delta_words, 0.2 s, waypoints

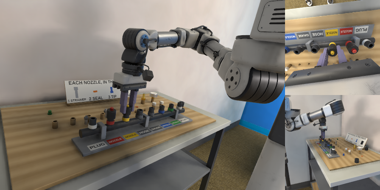R -22 207 532, 0 100 0, -66 0 -75, 28. Base. Camera 312, 4 28 96, 99 -14 0

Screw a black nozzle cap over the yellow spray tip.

R down 2 away 1 cw 30 close 7 B500500500
